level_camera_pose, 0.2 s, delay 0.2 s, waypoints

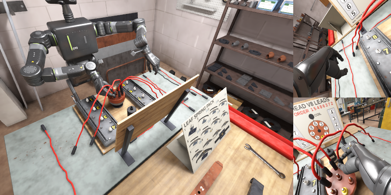R -185 602 667, 78 62 -8, -6 -5 -100, 2, tips 16 36 123, 16 60 124, 7 45 62, -10 42 56, -22 42 51. L 70 553 859, 10 99 14, -78 -1 62, 17, tips 16 -25 124, 15 -69 125, 6 -44 74, -10 -41 65, -21 -40 59. Base. Camera 764, 3 68 73, 100 -5 0
R454651417578562492494495400002t500500500i500500500m500500500r500500500l500500500 L518638465510599514422499562017t500500500i500500500m500500500r500500500l500500500 B500500500

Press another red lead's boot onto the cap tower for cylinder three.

R454651417579561492494496400004t500498500i500502500l501499501 L517638465510599513422500562016t501500500i500502500m500500499l499500500
